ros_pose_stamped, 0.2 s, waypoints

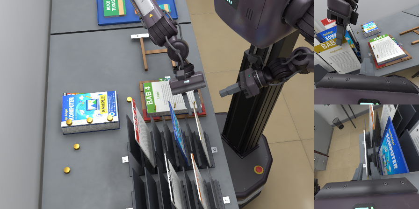R 327 70 203, 13 66 -74, 85 -46 -26, 22. L 183 56 173, 75 -43 -51, -63 -69 -35, 0. Base. Camera 852 582 1252, -34 -47 -82, -81 58 0
right_pose: {position: {x: 0.3272, y: 0.0697, z: 0.2030}, orientation: {x: -0.823, y: -0.439, z: -0.227, w: 0.280}}
right_gripper: {position: 0.0216}
left_pose: {position: {x: 0.1833, y: 0.0556, z: 0.1726}, orientation: {x: 0.772, y: -0.395, z: 0.497, w: 0.024}}
left_gripper: {position: 0.0000}
base: {forward: 0.0000, left: 0.0000, turn_left: 0.000}

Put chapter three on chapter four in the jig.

right_pose: {position: {x: 0.3270, y: 0.0694, z: 0.2032}, orientation: {x: -0.823, y: -0.439, z: -0.228, w: 0.280}}
left_pose: {position: {x: 0.1837, y: 0.0559, z: 0.1725}, orientation: {x: 0.772, y: -0.395, z: 0.497, w: 0.024}}
base: {forward: 0.0000, left: 0.0001, turn_left: 0.000}
